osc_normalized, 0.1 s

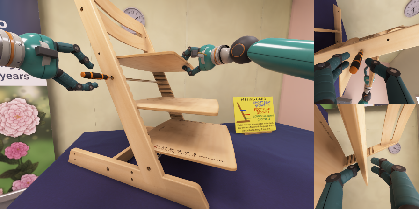R 767 -172 468, 89 45 2, -1 -1 100, 20, tips 0 -19 145, 12 18 147, -12 18 146. L 595 160 418, 88 -48 -6, 9 5 99, 37, tips 0 6 144, 12 -47 147, -12 -50 147. Base. Head -4 8. Camera 200 -7 361, 99 -7 -13, -7 -100 0

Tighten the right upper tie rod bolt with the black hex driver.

[0.000, 0.000, 0.000, 0.000, 0.000, 0.000, 0.74, 0.000, -0.016, 0.001, 0.000, -0.009, 0.000, 0.000, -0.009, 0.000, 0.000, 0.000, 0.000, 0.000, 0.000, 0.000, 0.41, 0.000, 0.000, 0.000, 0.000, 0.000, 0.000, 0.000, 0.000, 0.000, 0.000, 0.000, 0.000, 0.000, 0.000]
